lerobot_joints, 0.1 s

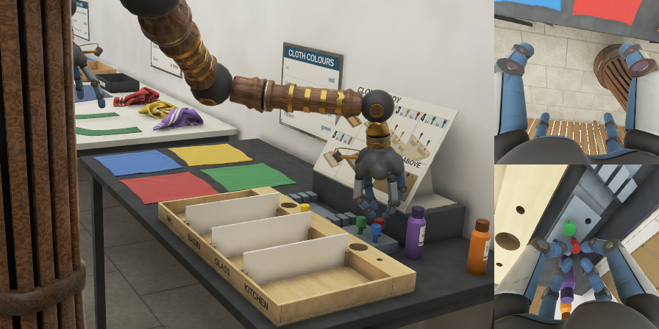R joints -24 57 93 92 -50 -82 -33, 661 -521 922, 14 -7 -99, 79 -59 15, 30, tips 0 -25 179, 26 0 179, 0 25 178, -25 0 179. L joints 89 69 -92 131 73 -102 155, 465 426 1109, 0 0 -100, 42 -91 0, 195, tips 0 110 179, 110 0 179, 0 -110 179, -110 0 179. Torso joints 502. Base. Camera -902 -1104 1521, 81 52 -29, 55 -84 3
{"right_j1.pos": -23.6, "right_j2.pos": 56.8, "right_j3.pos": 92.6, "right_j4.pos": 91.8, "right_j5.pos": -50.4, "right_j6.pos": -82.2, "right_j7.pos": -33.5, "right_grip.pos": 15, "right_thumb_x.pos": 0.0, "right_thumb_y.pos": -25.1, "right_thumb_z.pos": 178.8, "right_index_x.pos": 25.5, "right_index_y.pos": -0.5, "right_index_z.pos": 178.7, "right_middle_x.pos": 0.5, "right_middle_y.pos": 24.6, "right_middle_z.pos": 178.4, "right_ring_x.pos": -25.1, "right_ring_y.pos": 0.4, "right_ring_z.pos": 178.6, "left_j1.pos": 89.4, "left_j2.pos": 69.3, "left_j3.pos": -92.1, "left_j4.pos": 131.3, "left_j5.pos": 72.9, "left_j6.pos": -101.8, "left_j7.pos": 155.4, "left_grip.pos": 100, "left_thumb_x.pos": 0.0, "left_thumb_y.pos": 109.7, "left_thumb_z.pos": 178.8, "left_index_x.pos": 109.8, "left_index_y.pos": 0.0, "left_index_z.pos": 178.8, "left_middle_x.pos": 0.0, "left_middle_y.pos": -109.8, "left_middle_z.pos": 178.8, "left_ring_x.pos": -109.8, "left_ring_y.pos": 0.0, "left_ring_z.pos": 178.8, "t1.pos": 502.2, "forward.pos": 0.0, "left.pos": 0.0, "turn_left.pos": 0.0}

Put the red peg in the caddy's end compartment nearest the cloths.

{"right_j1.pos": -23.4, "right_j2.pos": 56.5, "right_j3.pos": 92.7, "right_j4.pos": 91.2, "right_j5.pos": -50.1, "right_j6.pos": -81.8, "right_j7.pos": -33.3, "right_grip.pos": 15, "right_thumb_x.pos": 0.0, "right_thumb_y.pos": -25.0, "right_thumb_z.pos": 178.8, "right_index_x.pos": 25.7, "right_index_y.pos": -0.5, "right_index_z.pos": 178.7, "right_middle_x.pos": 0.5, "right_middle_y.pos": 24.8, "right_middle_z.pos": 178.3, "right_ring_x.pos": -24.4, "right_ring_y.pos": 0.4, "right_ring_z.pos": 178.7, "left_j1.pos": 89.4, "left_j2.pos": 69.3, "left_j3.pos": -92.1, "left_j4.pos": 131.3, "left_j5.pos": 72.9, "left_j6.pos": -101.8, "left_j7.pos": 155.4, "left_grip.pos": 100, "left_thumb_x.pos": 0.0, "left_thumb_y.pos": 109.7, "left_thumb_z.pos": 178.8, "left_index_x.pos": 109.8, "left_index_y.pos": 0.0, "left_index_z.pos": 178.8, "left_middle_x.pos": 0.0, "left_middle_y.pos": -109.8, "left_middle_z.pos": 178.8, "left_ring_x.pos": -109.8, "left_ring_y.pos": 0.0, "left_ring_z.pos": 178.8, "t1.pos": 502.2, "forward.pos": 0.0, "left.pos": -0.1, "turn_left.pos": 0.0}
